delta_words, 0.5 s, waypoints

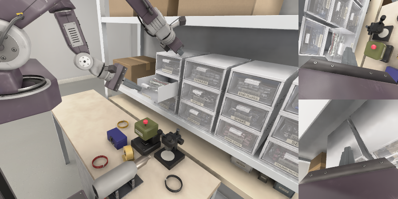R 158 121 792, 54 50 68, 53 43 -73, 0. L -43 275 686, 78 53 34, -39 83 -41, 0. Camera 628, 1 44 90, 100 -3 0

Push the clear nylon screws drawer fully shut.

R down 15 near 1 tipnear 1 tipleft 1 open 1 L right 18 down 1 away 15 tipaway 0 open 1
